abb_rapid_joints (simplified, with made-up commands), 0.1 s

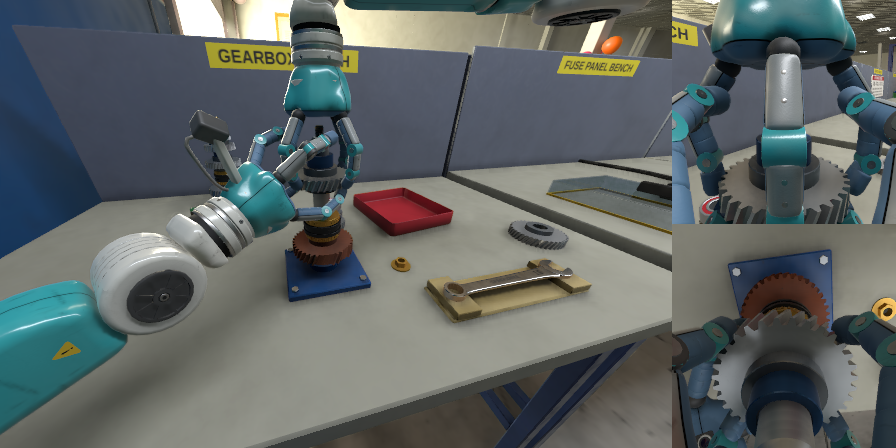R joints 84 50 -72 102 -86 89 44, 453 -163 173, -1 1 -100, -91 -42 0, 79, tips 0 -47 123, 47 0 123, 0 45 123, -45 0 123. L joints 37 10 -55 90 -141 -8 -50, 448 -151 190, 40 -87 29, -73 -12 67, 90, tips 0 52 123, 51 0 123, 0 -51 123, -51 0 123. Torso joints 437. Base. Camera 159 -41 259, 79 -40 -46, -45 -89 0
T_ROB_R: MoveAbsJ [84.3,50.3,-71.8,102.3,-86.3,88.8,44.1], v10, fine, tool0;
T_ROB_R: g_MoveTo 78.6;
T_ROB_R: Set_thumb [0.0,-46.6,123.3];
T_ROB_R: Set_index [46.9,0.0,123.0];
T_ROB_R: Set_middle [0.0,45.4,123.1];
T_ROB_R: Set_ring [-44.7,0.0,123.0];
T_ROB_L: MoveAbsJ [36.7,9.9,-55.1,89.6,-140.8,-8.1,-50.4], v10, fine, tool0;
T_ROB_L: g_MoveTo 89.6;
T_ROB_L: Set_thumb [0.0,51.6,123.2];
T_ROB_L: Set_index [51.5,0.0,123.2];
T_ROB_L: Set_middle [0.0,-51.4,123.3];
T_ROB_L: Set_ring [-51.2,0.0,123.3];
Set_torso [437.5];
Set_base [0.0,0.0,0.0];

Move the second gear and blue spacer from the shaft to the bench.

T_ROB_R: g_MoveTo 63.6;
T_ROB_R: Set_thumb [0.0,-26.1,120.0];
T_ROB_R: Set_index [8.8,0.0,112.0];
T_ROB_R: Set_middle [0.0,9.3,112.2];
T_ROB_R: Set_ring [-7.9,0.0,111.0];
T_ROB_L: MoveAbsJ [36.8,9.8,-55.3,89.3,-140.8,-8.8,-50.3], v50, fine, tool0;
T_ROB_L: g_MoveTo 75.0;
T_ROB_L: Set_thumb [0.0,52.5,123.4];
T_ROB_L: Set_index [52.6,0.0,123.2];
T_ROB_L: Set_middle [0.0,-44.4,123.3];
T_ROB_L: Set_ring [-45.2,0.0,123.3];
Set_base [0.1,0.0,0.0];
